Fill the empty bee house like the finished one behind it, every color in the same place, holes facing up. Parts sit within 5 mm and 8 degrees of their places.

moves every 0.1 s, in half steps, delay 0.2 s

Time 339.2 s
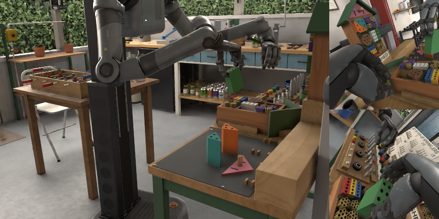C517 R560551549533594512571467562054t516510623i527581624m506581625r486543557e449545514 L609556592473584454481543588010t517466623i525440624m506440625r486440621e538534668

R492498523516490468500e461460440
R494510505514500472500e461460450
R497520492512506476500e464470467
R498528484510510480500e467484489
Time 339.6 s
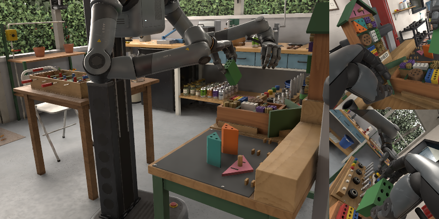C517 R559550555554580527552443564054t516510624i527581624m506581625r486543556e441537501 L609556592473585454481543588010t517466623i525440624m506440625r486440621e538534668

R498530484507512485500e469498508
R498526484505510489500t502509500e474508522
R498522487504508492500e476514528
R496520488502508493500e478514528
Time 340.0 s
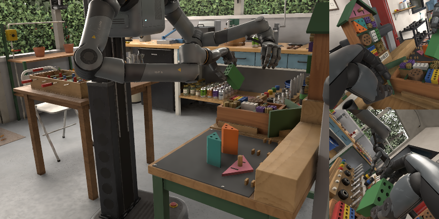C517 R559556552564573526551435557054t517510624i527581624m506581625r486543556e435535501 L609556592473585454481543588010t517466623i525440624m506440625r486440621e538534668

R497518490501506494500e483512525
R498514491501504494500e489508518
R499508496
hold
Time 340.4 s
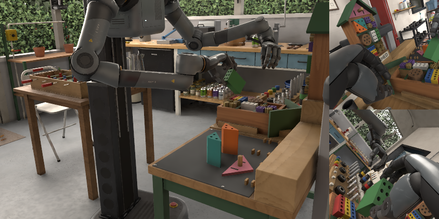C517 R559560550567570524550433554054t517510624i527581624m506581625r486543556e431538506 L609556592473585454481543588010t517466623i525440624m506440625r486440621e538534668

R500500500500502500500
Rt500508499
hold
hold
